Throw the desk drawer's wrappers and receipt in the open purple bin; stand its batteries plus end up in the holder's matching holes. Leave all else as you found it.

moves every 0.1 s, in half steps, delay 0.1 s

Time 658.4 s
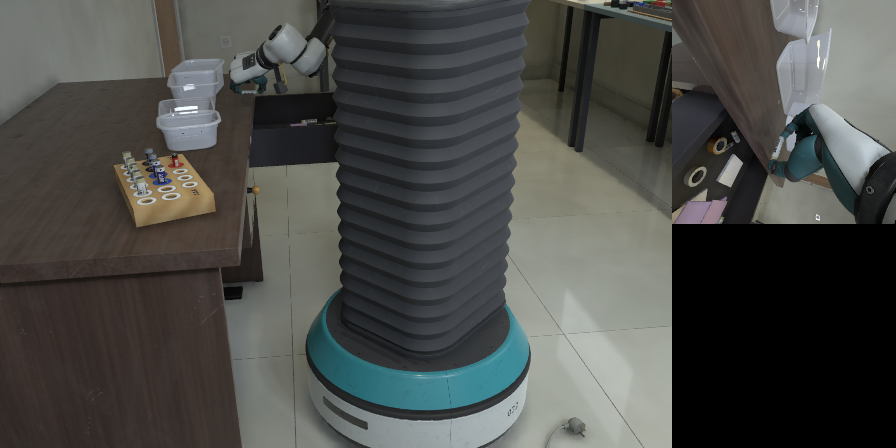C525 R441598661493565576400500491026t516516625i515570626m507545563r490543556l478542551e514529681

R499512498m500499503r500499502l500499502
Rr500499502
R501500497m500500502l500499502
hold
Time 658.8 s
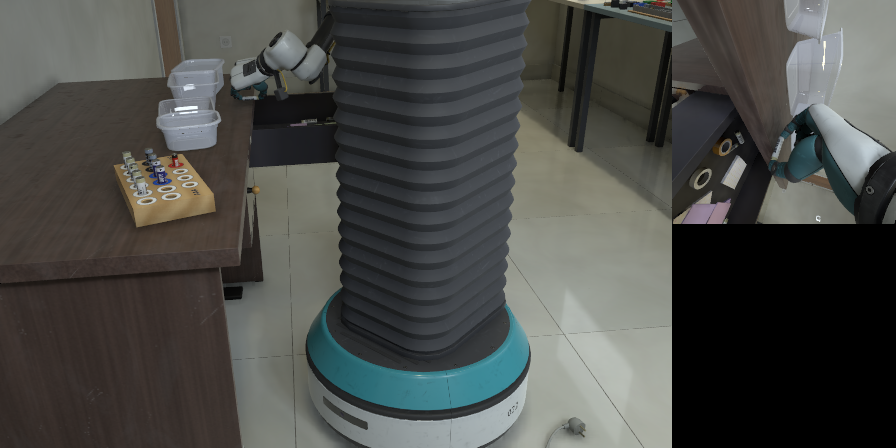C525 R441600661493565576400500491026t516516624i515570626m507544566r490542559l478540554e514530680

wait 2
Rt500504500i500496500
R499494498t500501500i500499500
Rt500498500i500502500
R501492497t500496500i500504500
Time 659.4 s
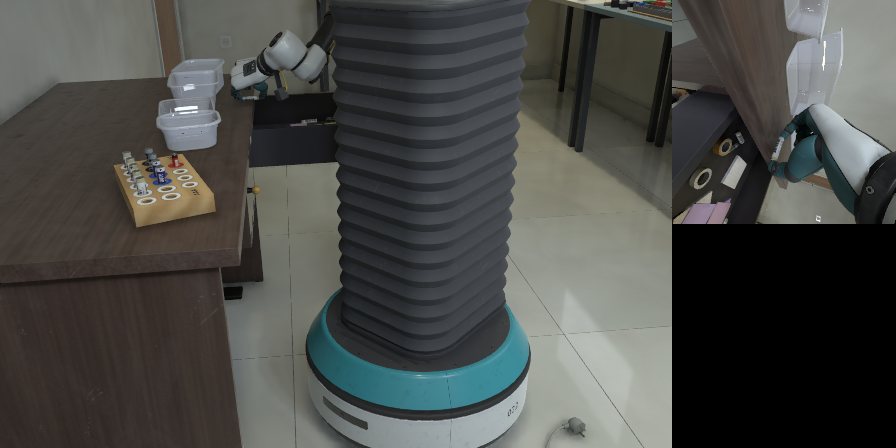C525 R440600661493565576400500491028t516515625i515571626m507544566r490542559l478540554e514529680

R501490497t500494500i500509500m500500501r500500501l500500501
R501484497t499497500m500499504r500500503l501499502
R499478498t499502500m500500506r500500504l501498503
R501470497m500500506l501499503
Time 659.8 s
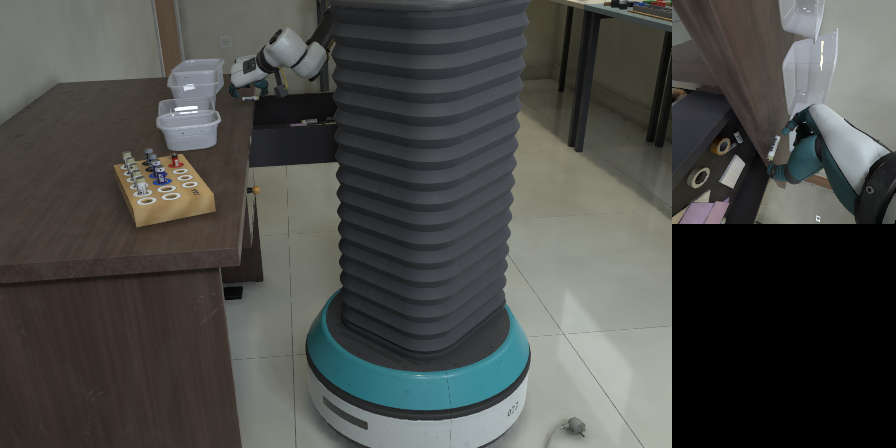C525 R441597661493565576400500491035t515512625i515580626m507544571r490542562l479539556e513528681

R501458497t500503500r500500502
R504452498505496498500r500500502l500500502
R511456504521482484500m499500501
R520466506541466469500r500500502l500500502
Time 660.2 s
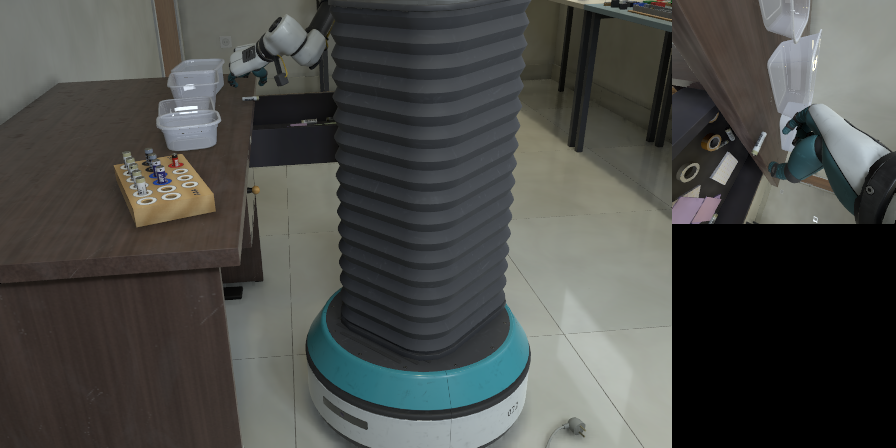C525 R441590662492561579401504487033t515514625i515580626m506544573r490542564l478539559e509521686

R521476508555452458500r500499501
R519482509563446454500r500499501
R515484509565444455500r500499501
R512486508568446456500
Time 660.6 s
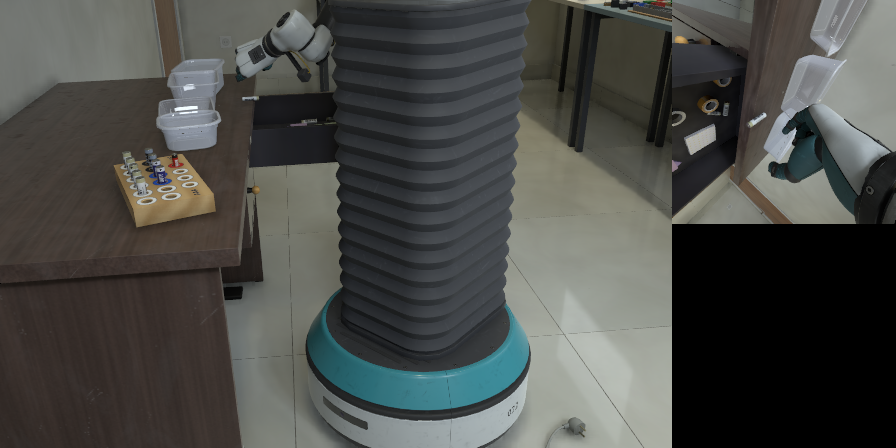C525 R444585664476531592416541464033t515514625i515580626m506544574r490541566l478539560e514521686

R510488508572446455500
R509490509572448455500
R509490509574450454500
R510492508576452455500
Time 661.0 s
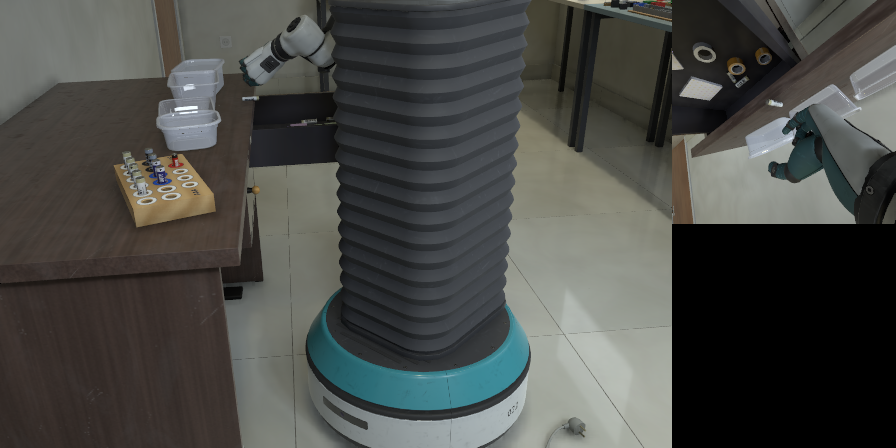C525 R445582667445496584451583472033t515514624i515580626m506544574r490540566l478539560e521521684

R510494507578454454500
R510498507578454454500
R509502505577456452500
R509506505579458451500
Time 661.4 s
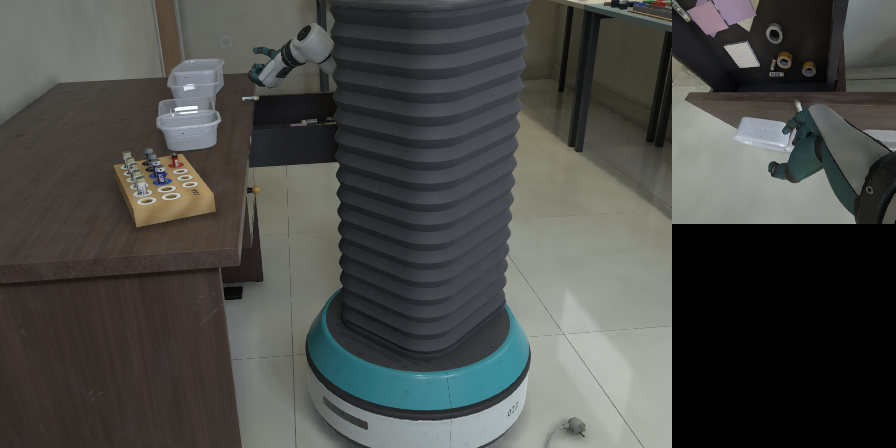C525 R446582667419480556483598511033t515514624i515580626m506544574r490540566l478539560e527522683

R508512503579460451500
R508514503582460452500
R507516501582462452500
R506518499582462452500
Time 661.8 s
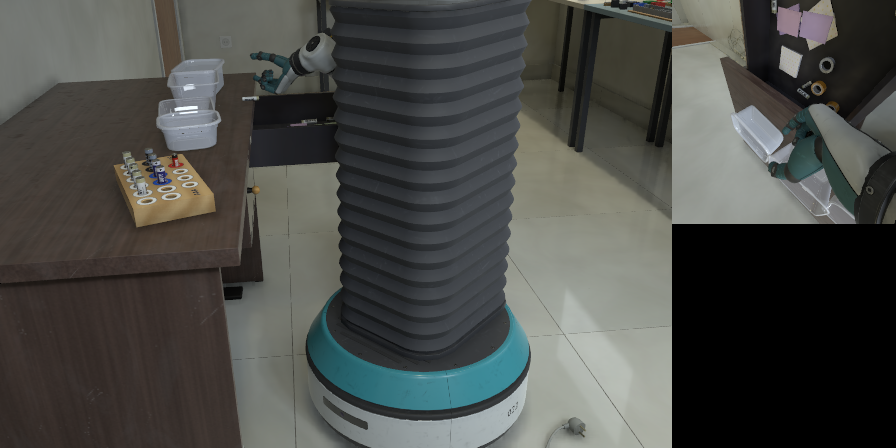C525 R447585667403488522504580560033t515514624i515580626m506544574r490540566l478539560e531523681

R507522497582462452500
R506522495580464453500
R506522495579466456500
R504522494576468459500
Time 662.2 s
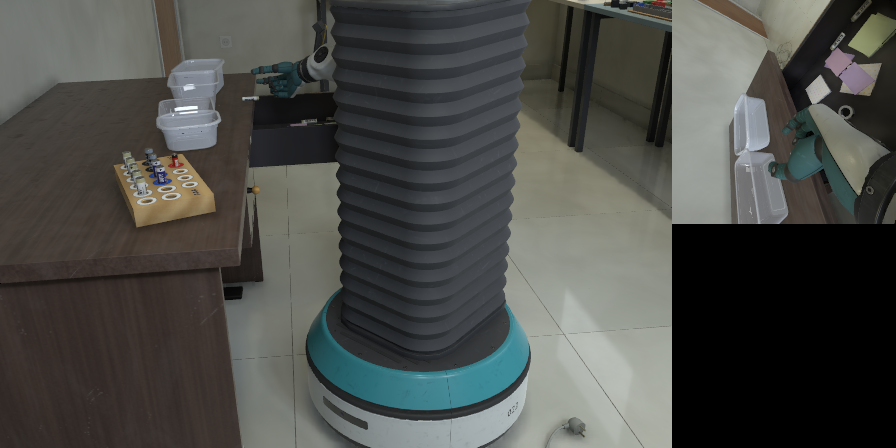C525 R448591665401513498503537593033t515514624i515580626m506544574r490540566l478539560e533524679

R504518494564472467500
R504514494554478474500
R504510494539484480500
R502506495527488486500
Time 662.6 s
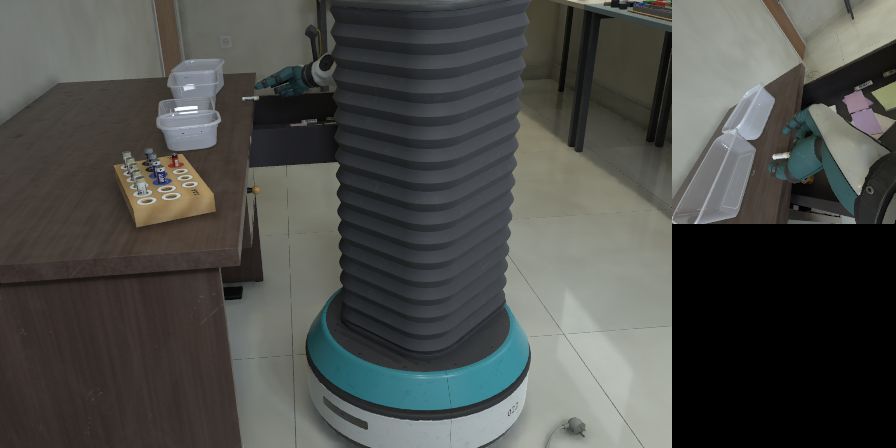C525 R449595664405530492494506600033t515514624i515580626m506544574r490540566l478539560e534525678

R501502497515494493500
R501498497505498498500
hold
hold
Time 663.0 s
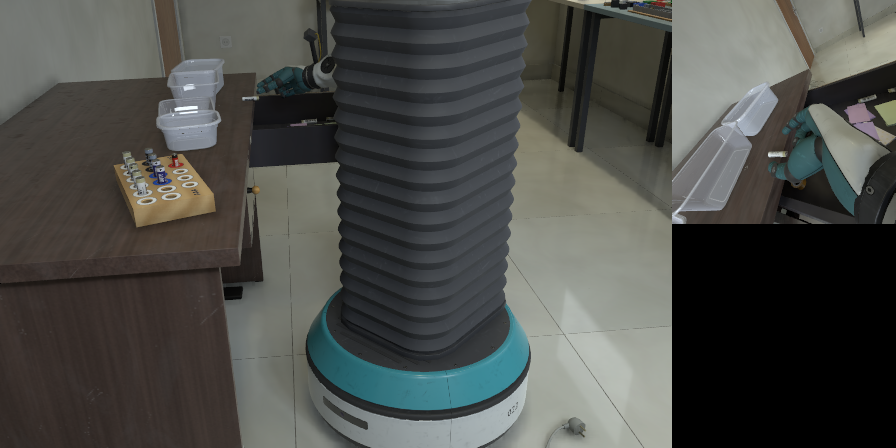C525 R449595664406534492491501600033t515514624i515580626m506544574r490540566l478539560e534525678

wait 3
R493504499500496500500t500512500i500487500
R488510499500494500500
R486514498500492500500t500511500
R488516499500494500500t500500499i500495499
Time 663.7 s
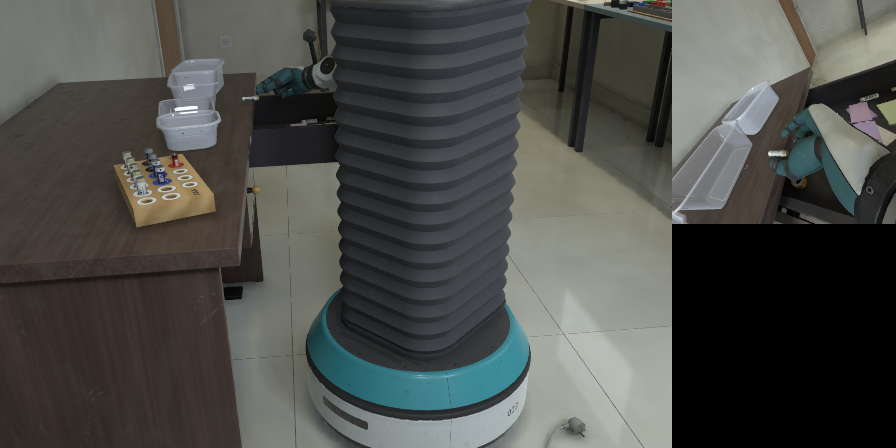C525 R448597664407534489489501599018t515524625i515569626m506544574r490540566l478539560e532526679

R490518498t501504499i501491498m500500499r500500499l501500499
R494520496502498499500t500503500i500497500m500500501r500500501l501500500
R497518497r500500501
R499512498t500499500i500501500m500500501
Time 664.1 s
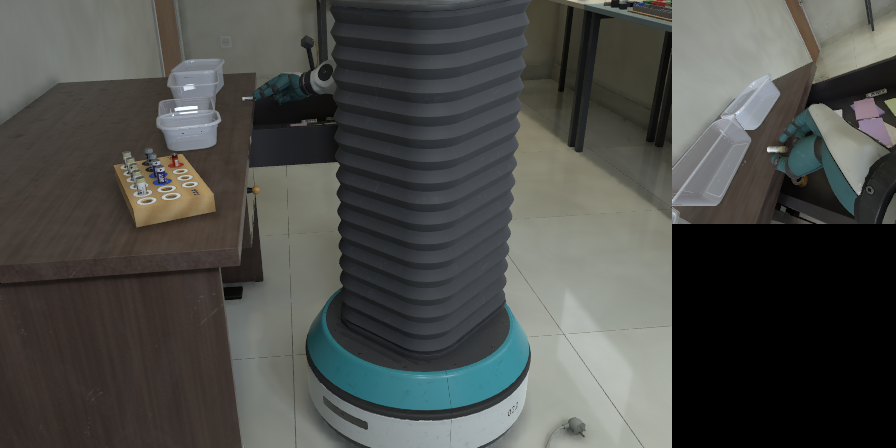C525 R446602664407534487486500599011t515528624i515564626m506544574r490540566l479539560e531528677

Rt500504499i500495498m500500499r500500499l500500499
Rt500502500i499500500m501500500l499500500
R499498498l500501500
Rl500500501
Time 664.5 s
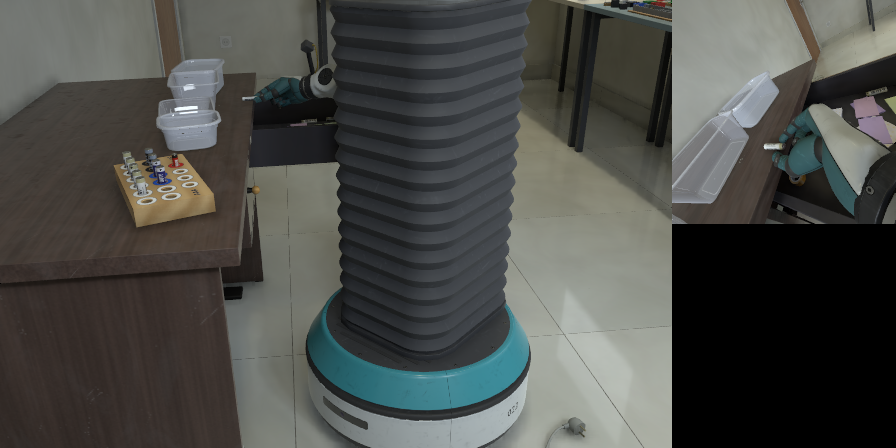C525 R446602664407534487486500599008t515530624i515561625m507544574r490540566l478539560e531529677

Ri500503500m499500500r500500501
Rt499504500i500497500
hold
Rt500505500l500500499
Rt500504500i500496500
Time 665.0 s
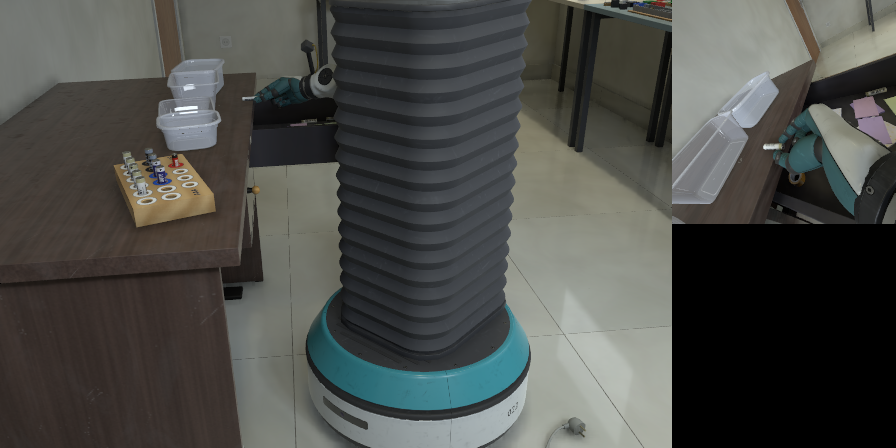C525 R446602664407534487486500599003t515534624i516560625m506544574r490540566l478539560e531529677

Rt500504500i500496500
Rt500504500i500496500
Rt501503499i501497499r500500499
R498498496t501506497i501493497m500500498r500500498l501501499
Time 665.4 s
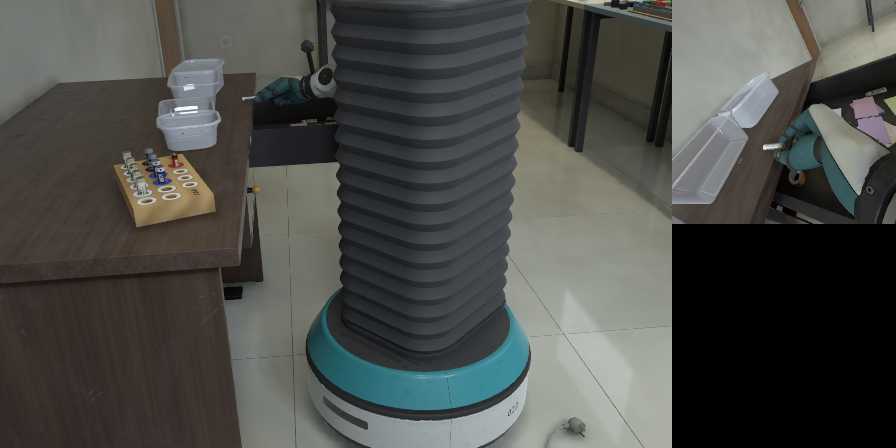C525 R446602664407534487486500599000t515536625i516558626m506544574r490540566l478539559e531529677

Rt501510496i502489496m500500497r500500497l501501497
Rt501511496m500500497r500500497
Rm500500497r500500497l501500497
Rt501508497i501492497m500500497r500500497
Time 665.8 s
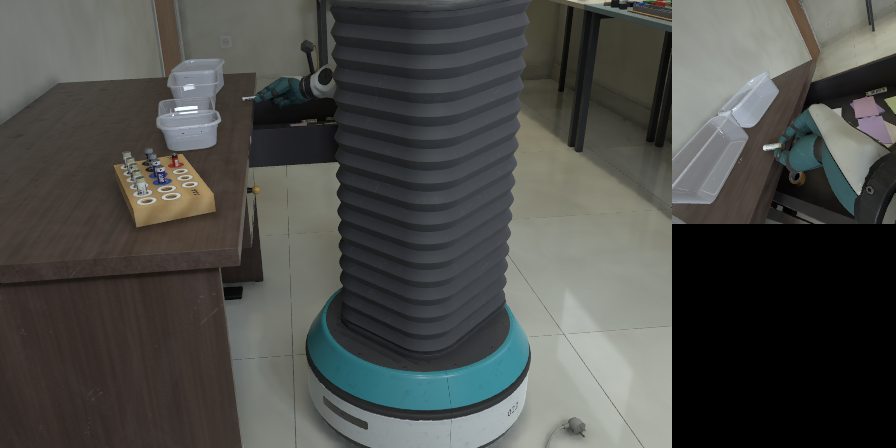C525 R446602664407534487486500599000t515537624i516557625m506544570r490540562l479540556e531529676

Rt501505499i501496499m500500497r500500497l500500498
Rt500503499i500497499m500500497r500500497l500500498
Rm500500497r500501498l500501498
Rt501506499i501496499l500501499
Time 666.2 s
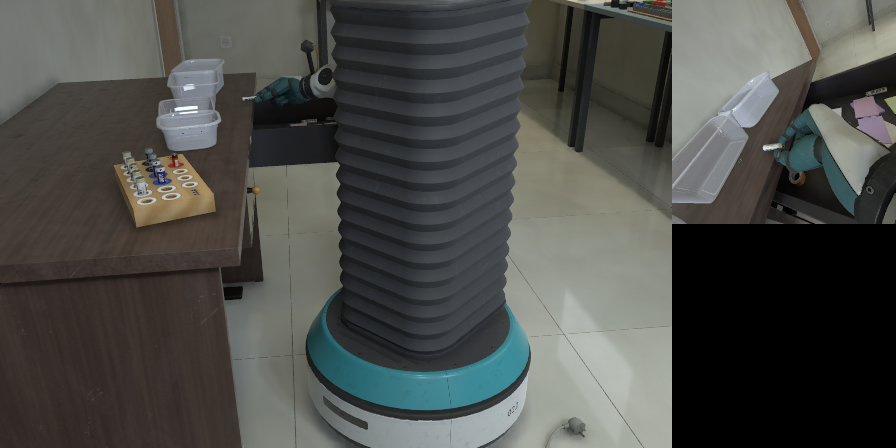C525 R446602664407534487486500599000t515536624i516557625m506544567r490540559l479540553e531529676

R499496498t501505499i501497499r499502499
Rr499501500
Ri500496499
hold
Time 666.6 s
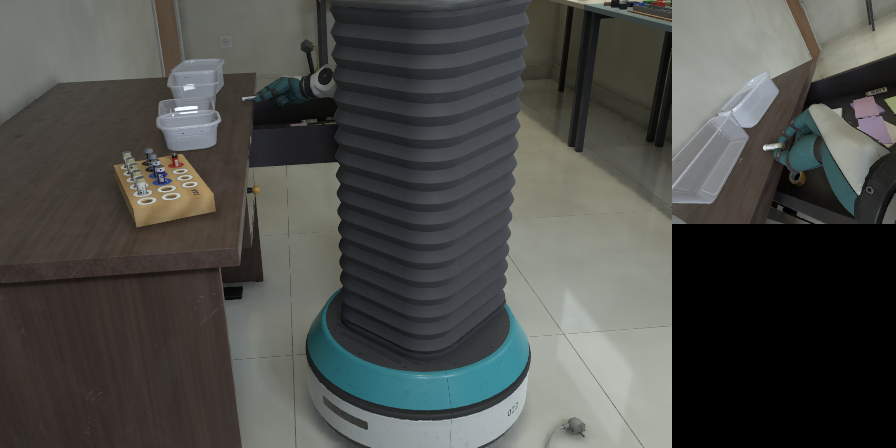C525 R446602664407534487486500599000t515536624i516557625m506544566r490542559l478541553e531529677

Rl500500501
Rm500500501
hold
hold
R499478498
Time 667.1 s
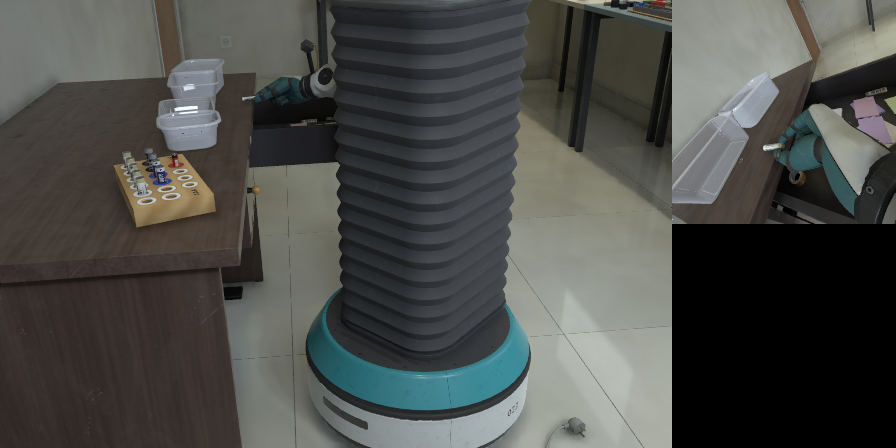C525 R446602664407534487486500599000t515536624i516557625m506544567r490542559l478541554e531529677

R498460496496504502500
R493454485476522506500
R488462473454542510500
R484472459436558513500
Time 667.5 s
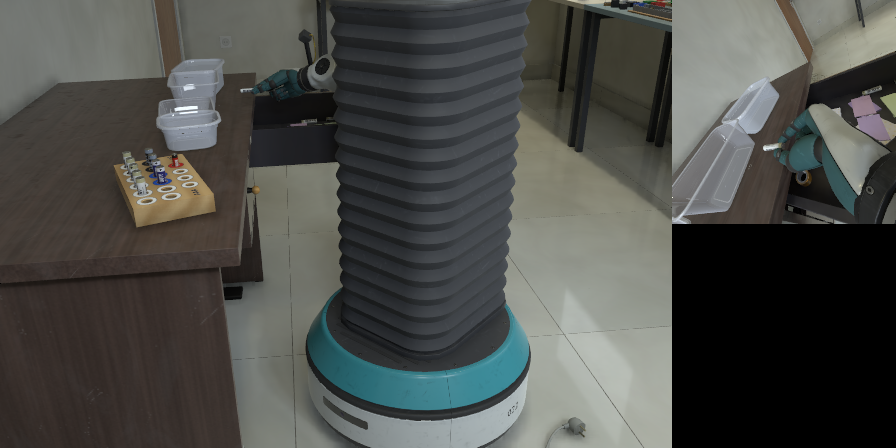C525 R444594662404529498504520598000t515536624i516558625m506544567r490542559l478541554e531527677

R484480450428566515500
R486484439425570514500
R488486429424570512500
R491486416425566509500
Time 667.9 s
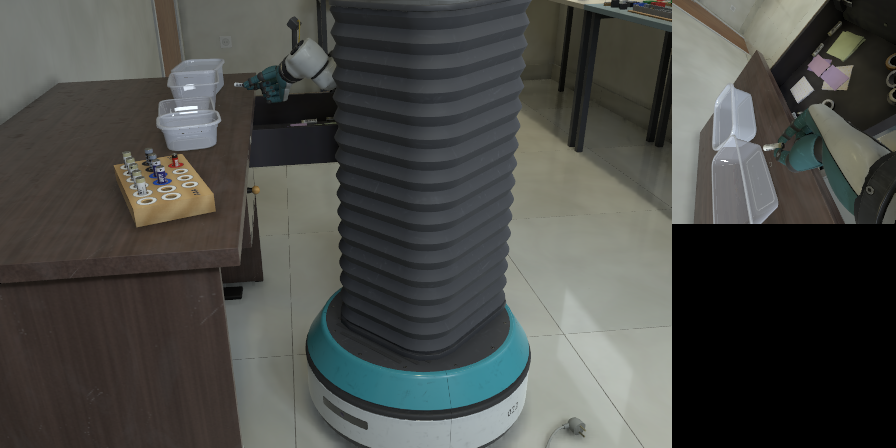C525 R442592653407526525536560571000t515536624i516558625m506544567r490542559l478541554e529537669

R492488405424566508500
R496488394426562502500t501506498i501494498m500500499l501500499
R497488385428558500500t501507498i501493498m500500498r500501499
R498488374430552494500t501508498i501492497m500500497r500501498l500500498
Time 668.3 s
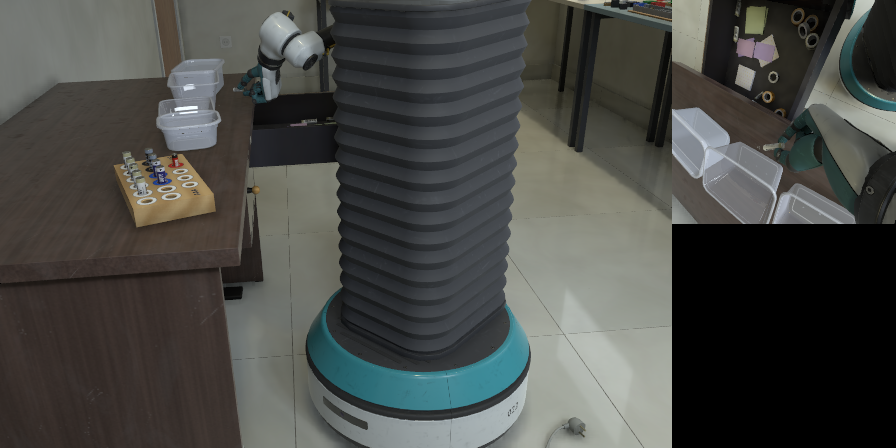C525 R442591631423545546553584507000t515536624i516557625m506544566r490542559l478541553e521548658

R502486368433548488500t501509497i501491496r500501498l500501498
R506486366440542483500t502510497i502490496m500501498r500501498
R507484363443536480500
R508484361447528475500t501510497
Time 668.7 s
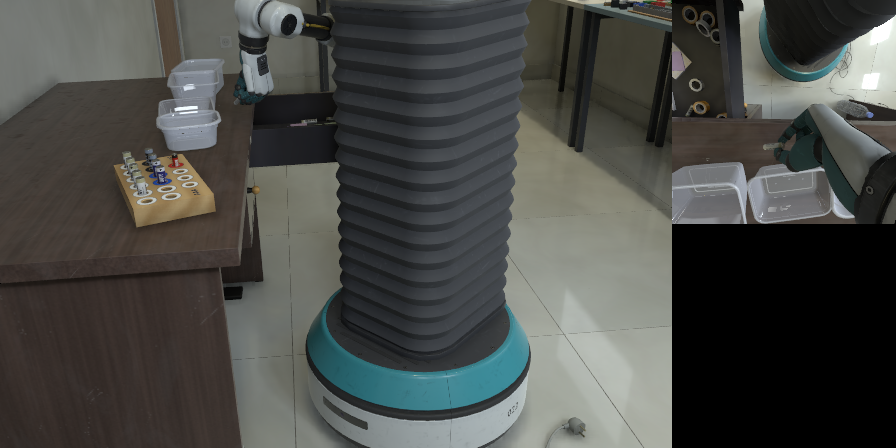C525 R443589605442571541557571459000t516537624i516557625m506545563r490543556l478542551e511556644

R508482361449522470500
R509480358454516466500
R508480361458508466500
R503478360460500465500
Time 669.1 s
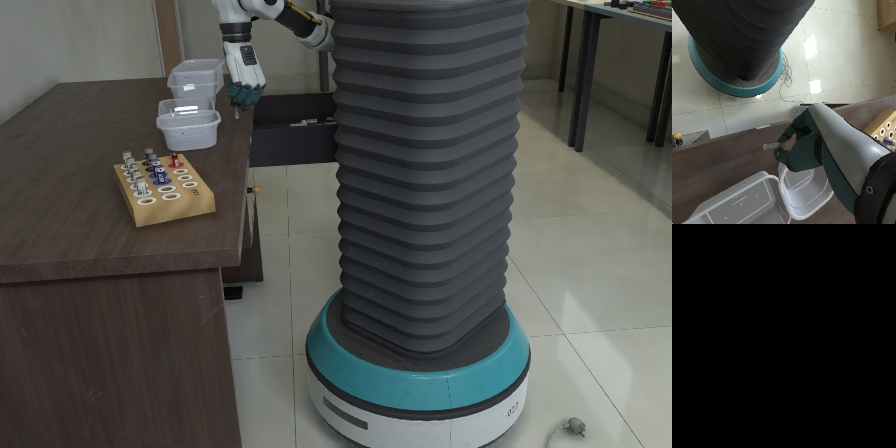C525 R446586577463591521565541436000t515537624i516557625m506545563r490543556l478542551e500560630

R499476362462492464500
R489472363465482465500
R479472365467476471500
R469470367467472475500
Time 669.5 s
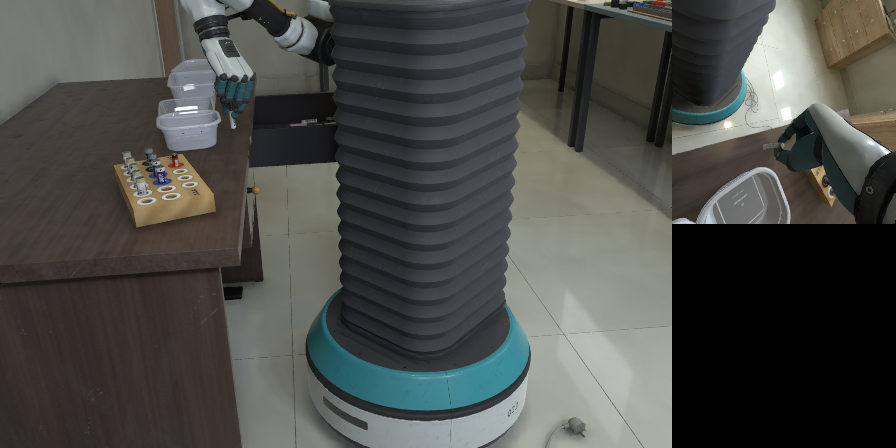C525 R444582553481598499577515438000t515537624i516557625m506545563r490543556l478542551e487559614

R461470370468470482500
R453470372469470490500
R453472372473470499500
R458478378479472507500
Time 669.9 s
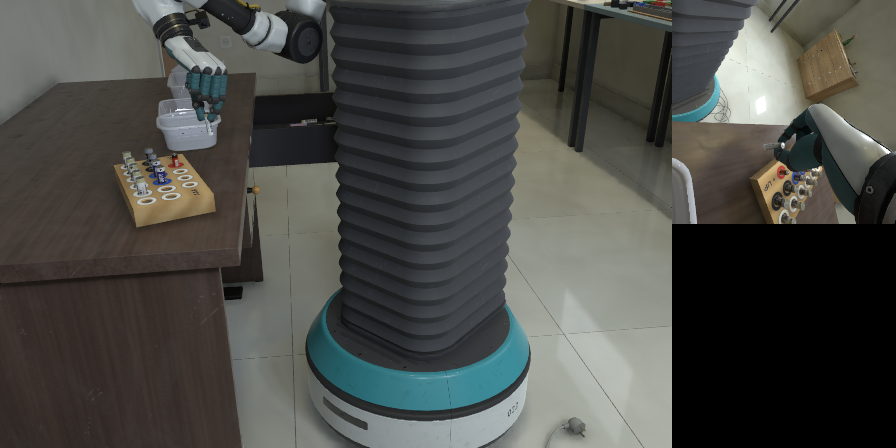C525 R435576524492597476590496456000t515537624i516557625m506545563r490543556l478542551e475552594

R464488391483476512500
R476512423488482512500
R487534456493490510500
R495544485
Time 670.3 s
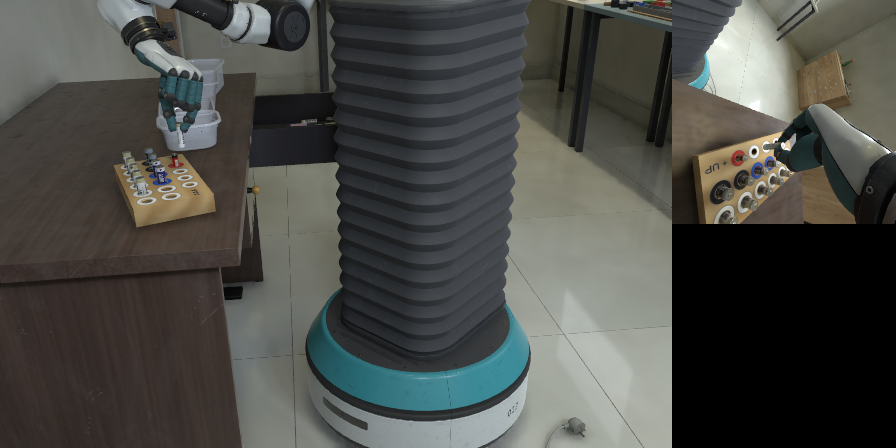C525 R431578510490594468594499466000t515537624i516557625m506545563r490543556l478542551e471545579

R498534496500500504500
R501520502t502509497i501493497m500500499r500500499
Rt501505499i500496499
Rt501504499i500497499m500499501r500499501l501499501
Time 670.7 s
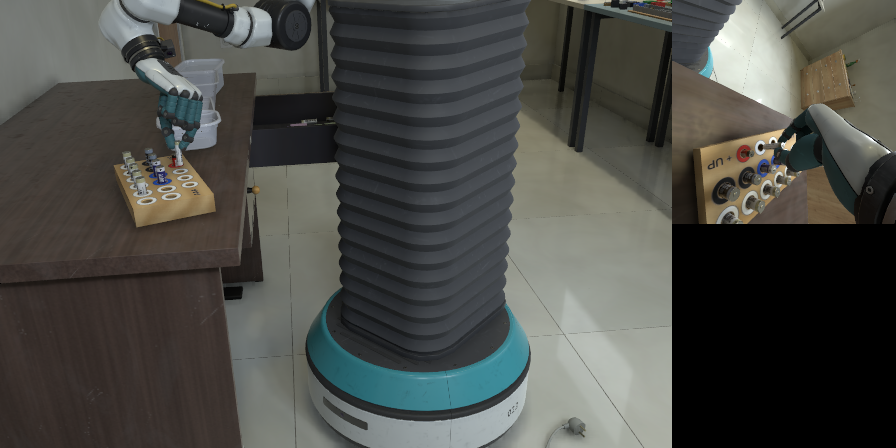C525 R430583510488594468594500466000t516537624i516558625m506545563r490543556l478542551e472545579

Rm500499503r500499502
Rr500499502l501499502
Rm500500502r500500502
hold
hold
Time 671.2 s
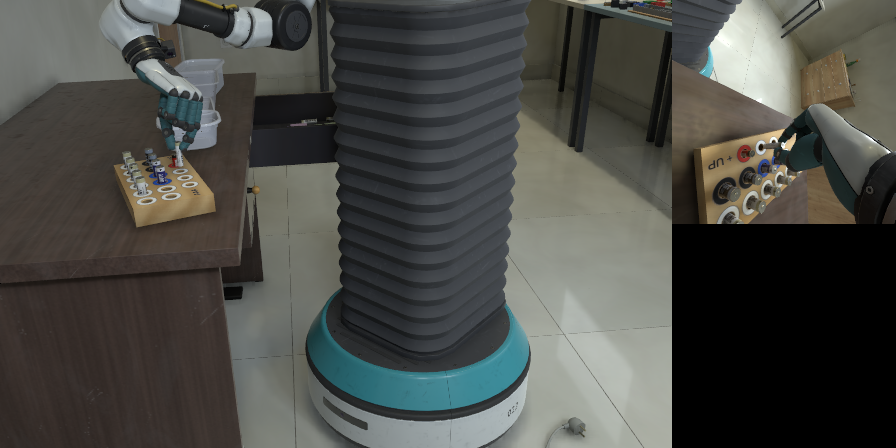C525 R430583510488594468594500466000t516537624i516558625m506544566r490542559l479541553e472545579

hold
hold
R505496502
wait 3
R500500500
R498502501
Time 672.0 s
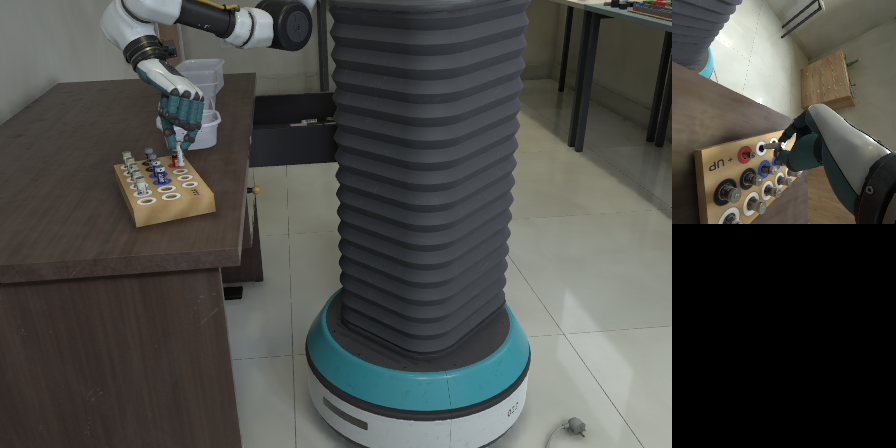C525 R430583510488594468594500466000t516537624i516558625m506544566r490542559l479541553e473545579

R499504503
hold
R503500501
hold
